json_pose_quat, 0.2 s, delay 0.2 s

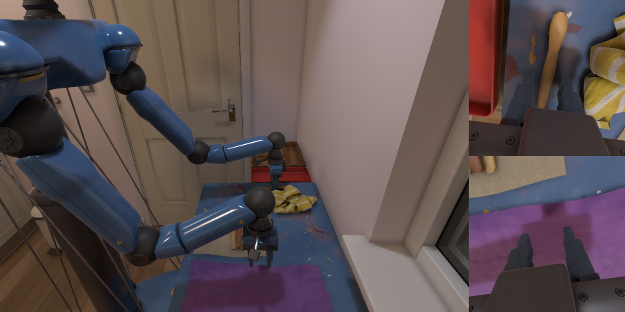R 512 -132 883, 0 0 -100, 100 -1 0, 40. L 591 297 843, 0 0 -100, 5 -100 0, 32. Base. Camera 494 -612 1504, -7 87 -48, 100 6 -5
{"right": {"position": [0.512, -0.132, 0.883], "rotation": [0.002, -0.711, -0.704, -0.001], "gripper": 0.040}, "left": {"position": [0.591, 0.297, 0.843], "rotation": [0.001, 1.000, 0.026, -0.002], "gripper": 0.032}, "base": [0.000, 0.000, 0.000]}

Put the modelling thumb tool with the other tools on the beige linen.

{"right": {"position": [0.512, -0.133, 0.884]}, "left": {"position": [0.592, 0.298, 0.834], "rotation": [0.001, 1.000, 0.026, -0.001]}}
